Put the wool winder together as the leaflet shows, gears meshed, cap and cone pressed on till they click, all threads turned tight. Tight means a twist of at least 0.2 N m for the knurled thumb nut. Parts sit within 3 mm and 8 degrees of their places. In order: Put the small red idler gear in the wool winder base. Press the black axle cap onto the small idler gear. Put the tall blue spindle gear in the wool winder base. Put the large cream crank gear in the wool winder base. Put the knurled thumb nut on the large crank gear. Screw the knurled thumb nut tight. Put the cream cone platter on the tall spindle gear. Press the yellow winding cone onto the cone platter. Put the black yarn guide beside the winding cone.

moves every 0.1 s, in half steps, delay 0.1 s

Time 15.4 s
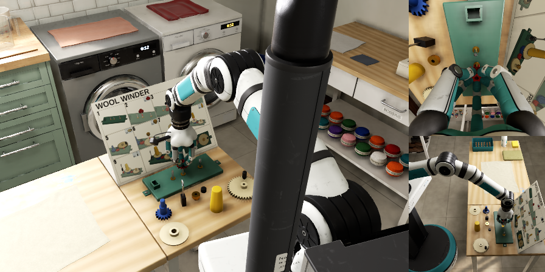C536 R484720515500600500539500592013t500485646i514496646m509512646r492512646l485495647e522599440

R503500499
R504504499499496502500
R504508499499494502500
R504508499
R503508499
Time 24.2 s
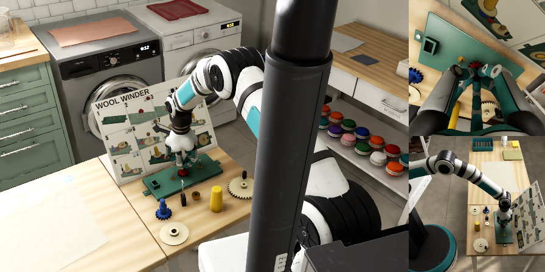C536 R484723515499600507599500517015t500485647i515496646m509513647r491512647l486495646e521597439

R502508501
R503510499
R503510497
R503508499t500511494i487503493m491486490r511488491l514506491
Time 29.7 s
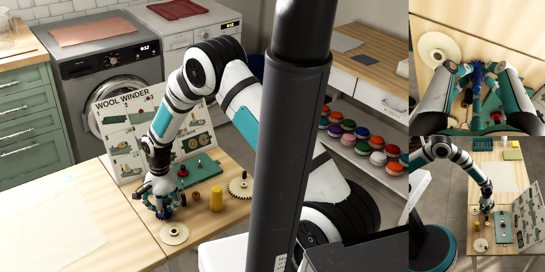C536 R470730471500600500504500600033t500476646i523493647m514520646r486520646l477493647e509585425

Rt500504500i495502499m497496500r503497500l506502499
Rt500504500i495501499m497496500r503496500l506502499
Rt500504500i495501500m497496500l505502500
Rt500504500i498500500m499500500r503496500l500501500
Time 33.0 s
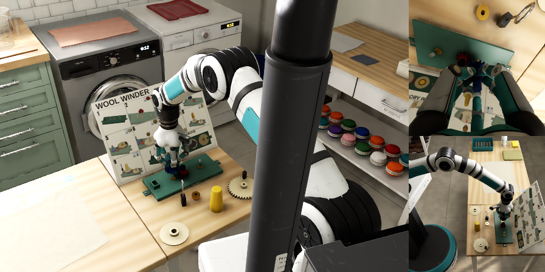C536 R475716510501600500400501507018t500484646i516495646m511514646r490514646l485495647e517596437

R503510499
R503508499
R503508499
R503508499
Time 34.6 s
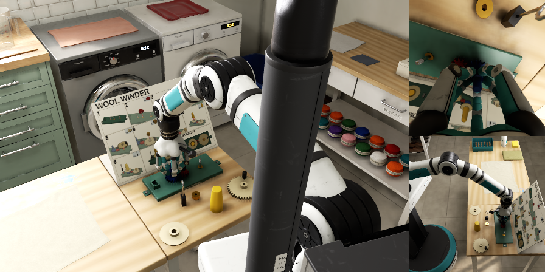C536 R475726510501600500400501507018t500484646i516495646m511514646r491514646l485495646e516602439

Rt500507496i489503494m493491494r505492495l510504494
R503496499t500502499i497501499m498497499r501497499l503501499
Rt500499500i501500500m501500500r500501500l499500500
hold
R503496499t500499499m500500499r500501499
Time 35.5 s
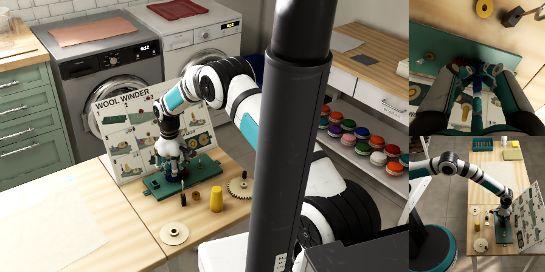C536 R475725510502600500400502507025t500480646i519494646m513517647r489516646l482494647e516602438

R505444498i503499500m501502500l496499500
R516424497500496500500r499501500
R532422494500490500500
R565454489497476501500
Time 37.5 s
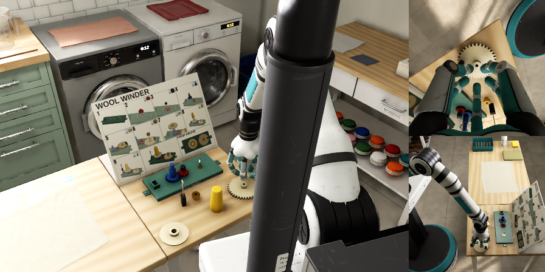C536 R537720501499600500422500437033t500476647i523493646m515520647r486520647l477492647e548578437

R500522500500498500500
R501544498
R501548498
R503540499
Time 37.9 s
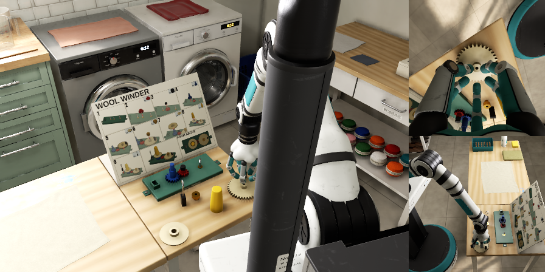C536 R537727501500600500423500436033t500476647i523493646m515520647r486520647l477492647e547583441

R503532499
R501524498
R501512498
hold
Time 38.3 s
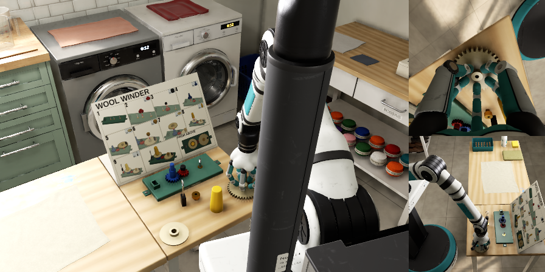C536 R537734501500600500423499436033t500476647i523493646m515520647r486520647l477492647e547587443

hold
Rt500502500i499500500m499499500r501499500l501501500
R500500500t500505500i496501500m497496500r503496500l505502500
Rt500505500
Rt500505500i495501500m497496500r503496500l505501500
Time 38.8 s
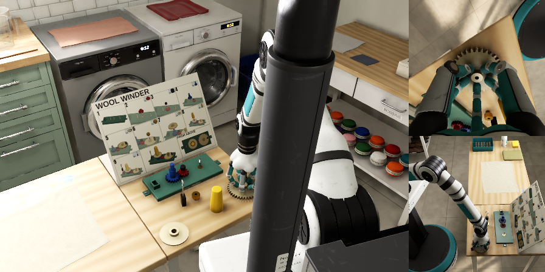C536 R537734501500600500423500437028t500479647i522493647m513518647r487518647l479493647e547588443

Rt500505500i495501500m497496500r503496500l505501500
Rt500505500i495501500m497496500r503496500l505501500
Rt500500499i495502500m499499500r501499500l505502500
Rt500503499i498501499m498498499r502498499l502501499
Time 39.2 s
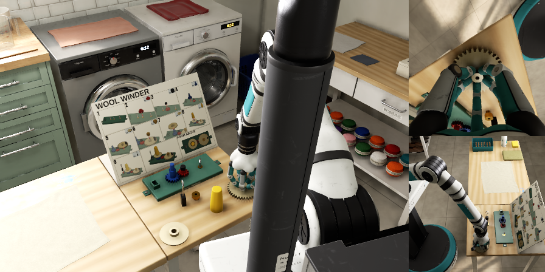C536 R537734501500600500423500437021t500482648i518494647m511516648r489515648l484495647e547587443

Rt500508496i492503495m494492495r506492495l508503495
R501496498500502500500t500513494i486505491m490486491r510486491l514505491
R500482500500510500500t500515492i482506489m488483488r512483488l518506489
R494464504500520500500
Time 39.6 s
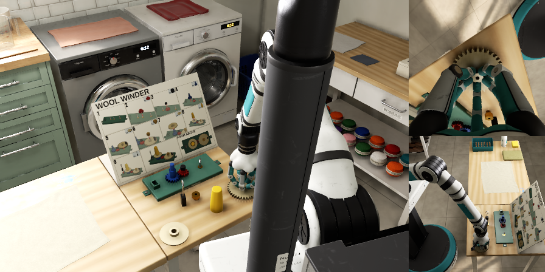C536 R537732501500600500421500439018t500484647i516495646m510515647r490514647l485495646e547587443

R473456518500528500500m489483488
R448456533500534500500i482505489
R430458548500540500500m490483489l516507490
R420462552500542500500
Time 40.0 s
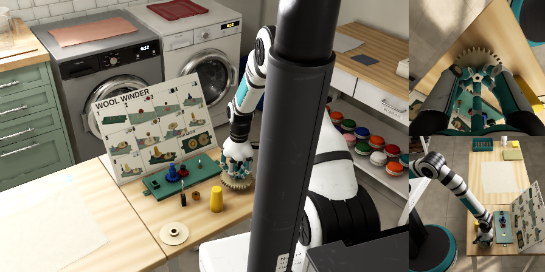C536 R526723508500600500408500462018t500484647i516495646m510515647r491514647l486495646e542585441

R420466552500542500500
R423468549500540500500
R431472546499538502500
R439478542499536502500
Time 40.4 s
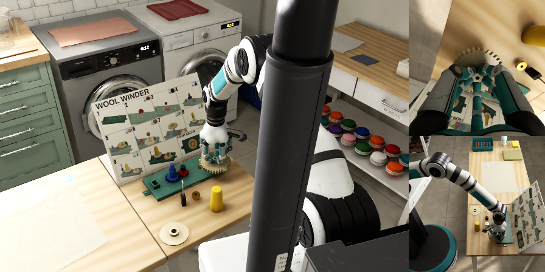C536 R508717519500600500400500492018t500484647i516495646m510515647r491514647l486495646e534592442

R448486535502534501500
R459494526502530501500
R478508514501524503500m491482489l515507490
R496520505499518502500
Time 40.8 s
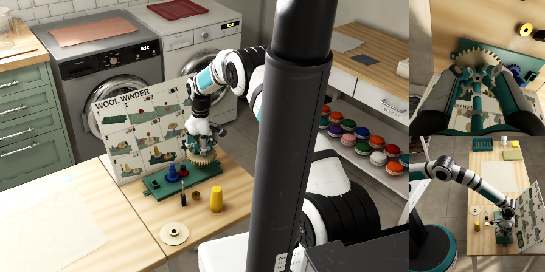C536 R499716525500600500401500515018t500484647i516495646m510515647r491514647l486495646e530599444

R502516501
R503502499502502501500
hold
hold
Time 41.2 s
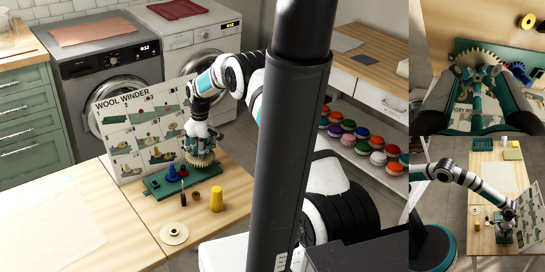C536 R499718525500600500402500519018t500484647i516495646m510514647r491514647l486495646e530601444

R503498499
R504502501498498499500
R504506501
R504508499
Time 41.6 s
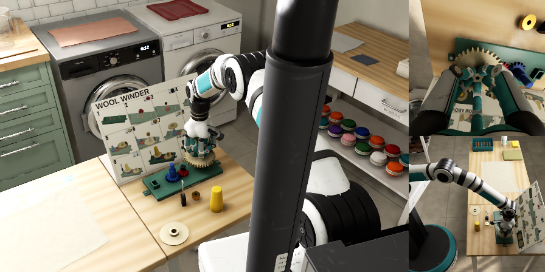C536 R499719525500600499402500518018t500484647i516495646m510514647r491514647l486495646e530602445

R503506499
R503506499
R503508499
R503510499r510484489
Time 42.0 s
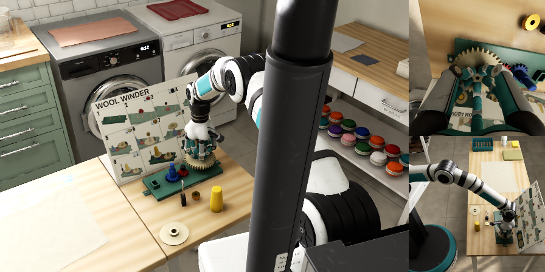C536 R499722526500600499402500518018t500484647i516495646m510514647r491514647l486495646e529604445

R503508499
R503508499
R501508498
R501508498
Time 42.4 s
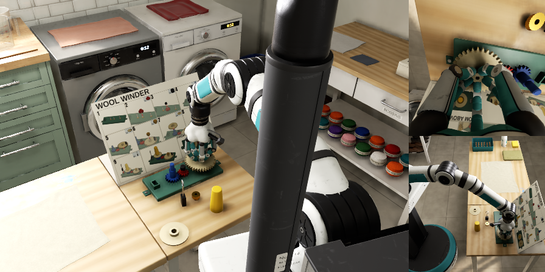C536 R499724526500600499402500518018t500484647i516494646m510514647r491514647l486495646e529605446

R503512499
R503498499
hold
hold
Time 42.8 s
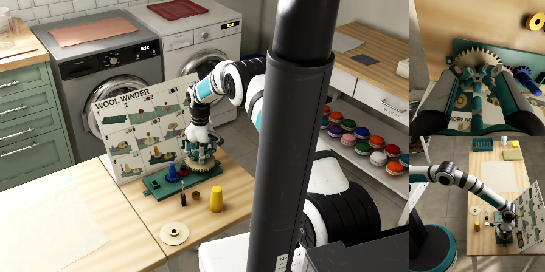C536 R499724526500600499402500518018t500484647i516494646m511514647r491514647l486495646e529606446

hold
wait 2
Rt501514492m491482488r509483489l514507491
R501500498
R501504498
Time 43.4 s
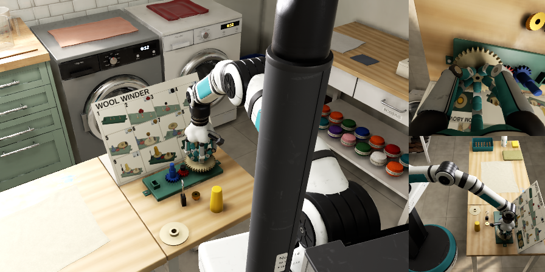C536 R499724526500600499402500518018t500484647i516494646m511514647r491514647l486495646e529606446

R503508499
R503510499
R503510499
R503508499
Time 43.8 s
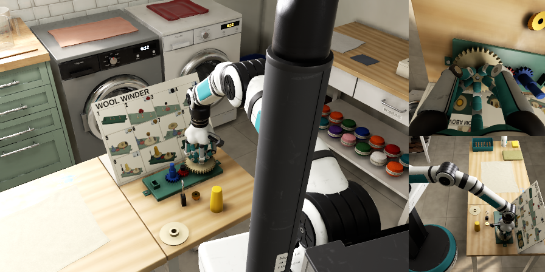C536 R499727526500600499402500518018t500484647i516494646m511514647r491514647l486495646e529608446

R503506499
R503508499
R503508499
R501506498
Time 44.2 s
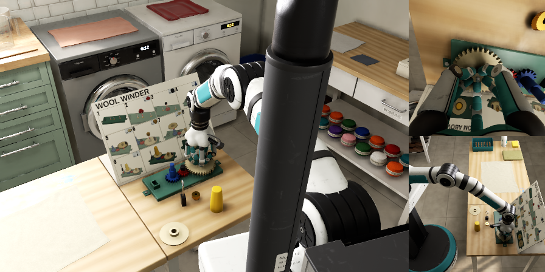C536 R499729526500600499402500518018t500484647i516494646m511514647r491514647l486495646e529609447

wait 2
R503498499t501510495i487505493m494487493r506488493l510505494
R503496499t500503498i496501498m498496498r502496498l503501498
R503494499t500499500i501500500m500501500r500501500l499500500
hold
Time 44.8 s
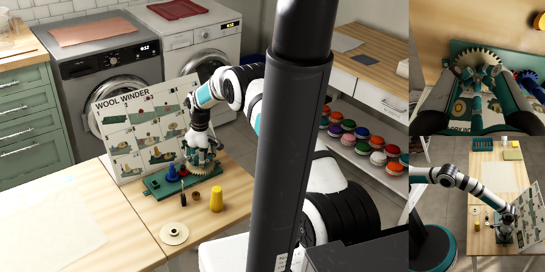C536 R499729526500600499402500518019t500483647i517494647m511515647r490514647l485495646e529609447

Rt500499500m500500499r500501500
Ri500500499m501500499r499500499l499500499
Rt500497499i503499499m502502499r498502499l497499499
R503492499500496500500t500493499i507498499m505505499r496505499l492498499
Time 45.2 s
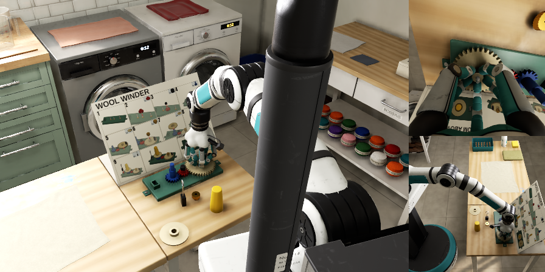C536 R499729526500600499402500518023t500481647i519494647m512516647r490516647l484494646e529609447

R501468496496484499500t500493500i509497500m505506500r495506500l491497501
R501446492494472500500t500495500i505498500m503504500l493498501
R498442470491456501500l497499501
R493452440487442502500i499500500
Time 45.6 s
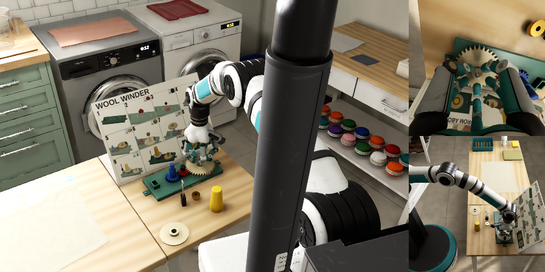C536 R499721524501600496400501502037t500474647i526491646m516521646r485521646l475492646e529603445

R489470418487438502500
R487490404487438502500
R488498409486444504500
R491498423488452504500
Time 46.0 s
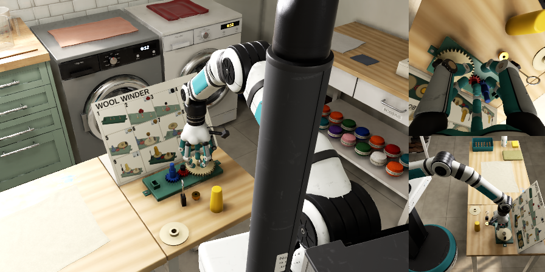C536 R496717505503599487410497456037t500474647i525492646m516522646r484522647l475492647e527591439

R493498436490462503500m499500500
R494498449493470502500
R497498471495482502500
R501498492
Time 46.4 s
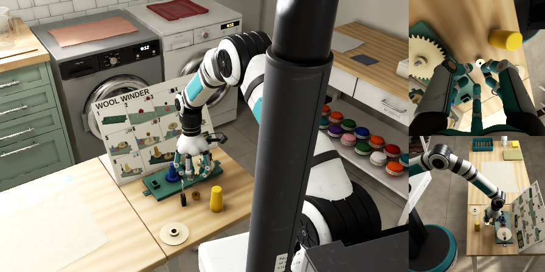C536 R495716492506598482426492434037t500474647i525492646m516522646r484522647l475492647e525586435

hold
hold
R505528493
R507556487
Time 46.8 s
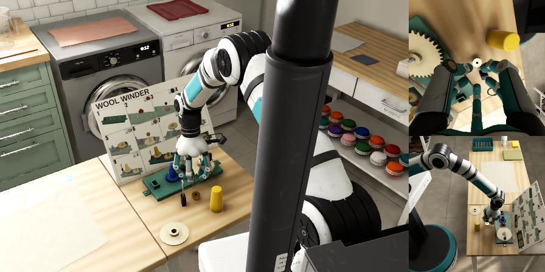C536 R495717492505598482426492433037t500474647i525492646m515522646r484522647l475492647e525588436

R505564487
R504554489
R506542489
R505530493
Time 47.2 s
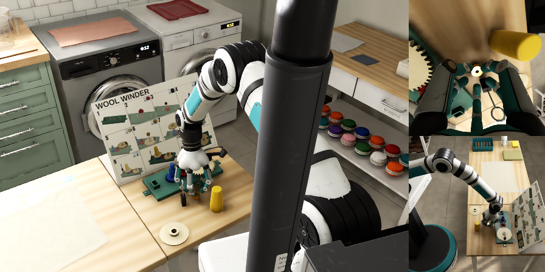C536 R495731490505598481426491433037t500474647i525492646m515522646r484522647l475492647e523595439

R503516497
hold
hold
hold
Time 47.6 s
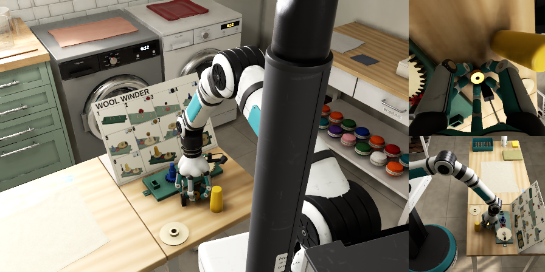C536 R496734489505598482426492433037t500474647i525492646m515522646r484522647l475492647e523596440

Rt500504500i498501500m499498500r502497500l503501500
R503498497t500505500i496501500m498497500r503496500l505502500
Rt500505500m498497500
Rt500505500i496501500m498497500r503496500l505502500
Rt500505500i496502500m498497500r503496500l505502500
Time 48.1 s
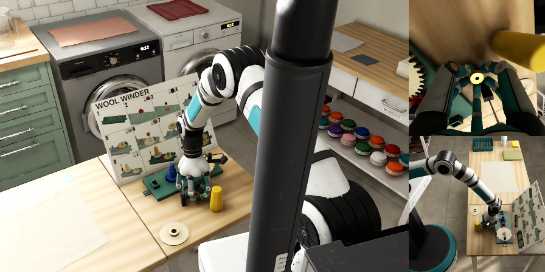C536 R496734489505598482426492433029t500479647i522492646m514519646r487518647l479493647e523596440

Rt500505500i496502500m498496500r503496500l505501500
Rt500501500i496502501l503501500
R501500498t500502499i499500500m500499500r501498499
Rt500506496i493502496m495494496r505493495l509503495
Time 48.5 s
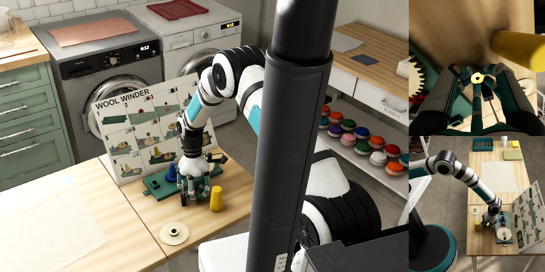C536 R496734489505598482426492433024t500481647i519494648m513517647r489516647l482494648e523596440

Rt500512494i487504492m491489492r509487492l515505491
Rt500514492i482506489m488485489r511484489l519506488
R503498499i483505490l518506489
Rt500513493m490486491
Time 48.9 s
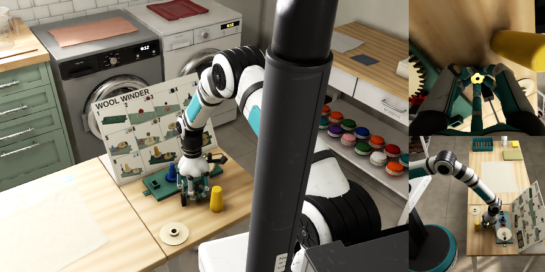C536 R496734489505598482426492433021t500483646i518495646m512516646r490515646l484494646e523596440

Rt500509496i489503494m493490495r507489494l512505494
hold
Rm493490494l512505493
hold
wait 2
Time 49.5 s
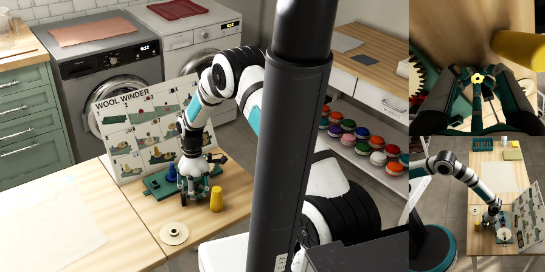C536 R496734489505598482426492433021t500483647i518495646m512516646r489515647l483494647e523596440

hold
R502488501500496500500
R502472507500488500500
R501460526502478501500
R506458551502470501500
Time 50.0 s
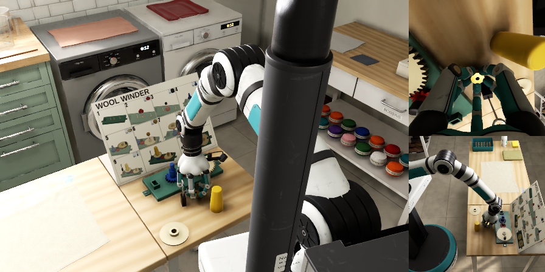C536 R496731491507598482431492429021t500483647i518495646m512516646r489515647l483494647e523594439

R508460573502466501500t500511495i487503493m491489493r509487492l514506492
R510464586500464500500t500512494i485503492m490487492r510486491l515507491
R511468584500464500500t500513492i483504490m489486490r511485489l517508489
R511472578500466500500
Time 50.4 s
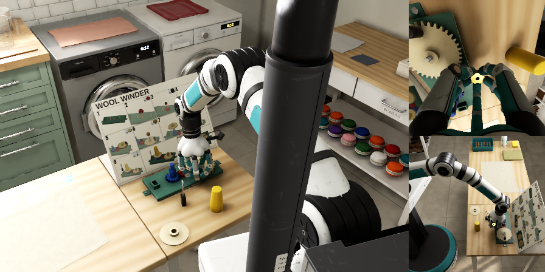C536 R497722508511598485452492413021t500483647i518494646m512516646r490515647l483495647e525601443

R510476567501470498500t500513493
R508480556501476498500l517507490
R506488544500480500500t500511495i486503493m491488493r508487492l514506492
R505498529500482500500t500510495i488503494m492490494r507488493l512506493
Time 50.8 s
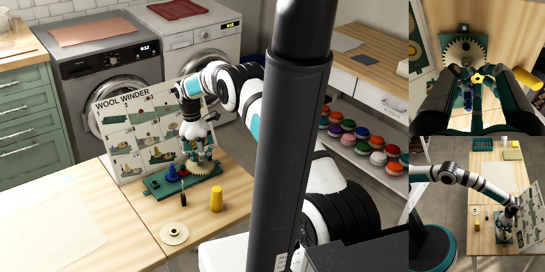C536 R498718522514598487471492405021t500483646i518494646m512516646r490515646l484495646e525613446

R505504515500488500500t500511494i486503492m491488492r508487491l514506491
R502500505t500513493i484504490m490487491r509485490l516507490
Ri483504490m489486491r510485490l517507490
R503498499502500501500
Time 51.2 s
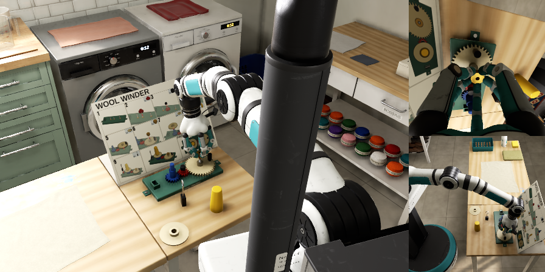C536 R499718525515598488479491403021t500483647i517494646m512516646r490515646l484495646e525616447

hold
hold
R503498497502500501500
R503502497505500504500
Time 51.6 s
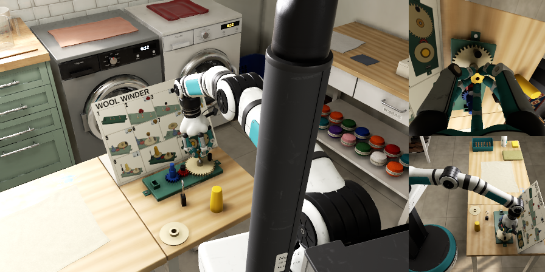C536 R499719526515598488479492403021t500483647i517494646m512516646r490515646l484495647e525615446

R503506499504500506500
R503508499
R503508499
R503508499
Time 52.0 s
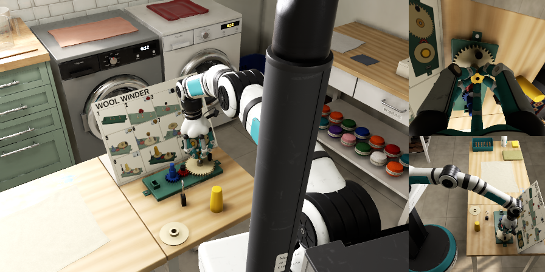C536 R499721526513599491479493402021t500483647i517494646m512516646r490515646l484495647e526614446

R503508497
R503510497
R503508497
hold
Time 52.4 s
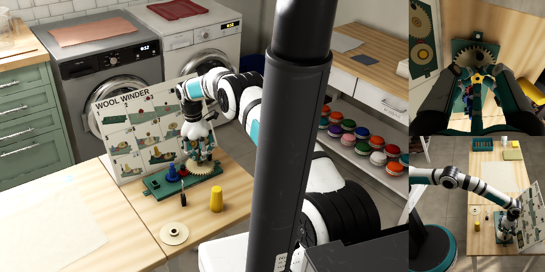C536 R499723526513599491479493402021t500483647i517494646m512516646r490515646l484495647e526616447

hold
R504500499502548501500
R504500499502594501500
R506500500500608500500m489486490r508484490
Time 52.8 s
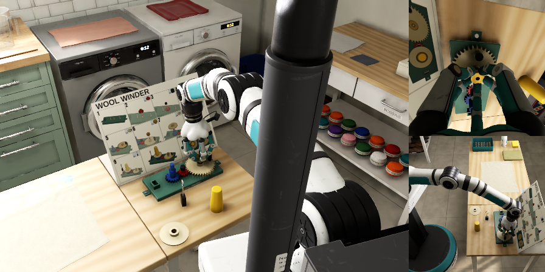C536 R499723526510599489455494411021t500483646i518494646m512516646r490515646l484495646e527617447

R507500498498610499500
R505500498500610500500
R505500498500610500500
R505500498500610500500
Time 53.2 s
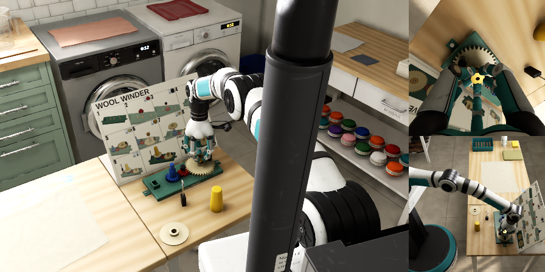C536 R499723526498599485404494474021t500483646i518494646m512516646r490515646l484495646e531615448

R505500498500610500500
R504500495499608502500
R504500495501608503500
R504500495500608500500
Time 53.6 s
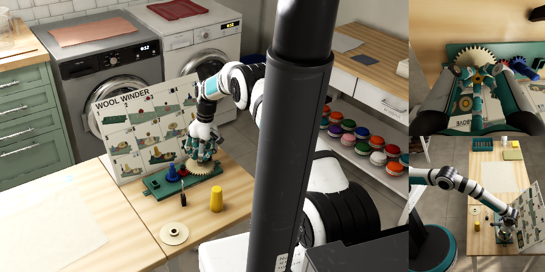C536 R499723525487599492416494555021t500483646i518494646m512516646r490515646l484495646e534606447

R501500496500604500500i483505491m488487491
R501500496500598500500
R501500496499594502500
R501500498501590503500
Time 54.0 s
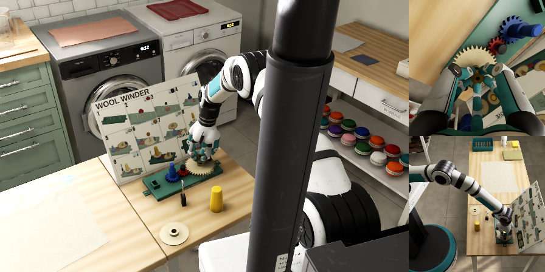C536 R499723525486599503479494598021t500483646i518494646m512516646r490515646l484495646e534599445

R499500497502586501500
R499500497500584500500
R501500498500584500500
R501500498500582500500
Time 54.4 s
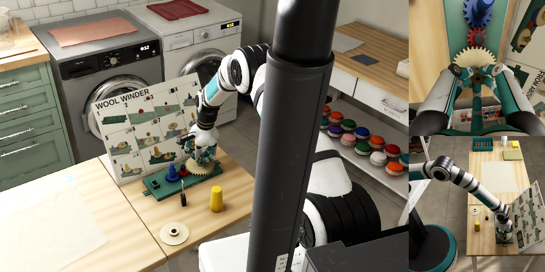C536 R499723525490599512544494589021t500483647i518494646m512516646r490515646l484495646e531596443

R500500500500580500500
R500500500500580500500i483506490r508484491
R500500500503580499500
R500500500503582499500
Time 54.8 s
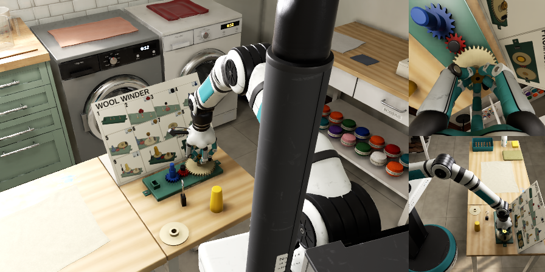C536 R499723525499599515588494546021t500483647i518494646m512516646r490515646l484495646e528596442

R500500500500586500500
R502500501500588500500
R502500501501590498500
R501500503501592498500
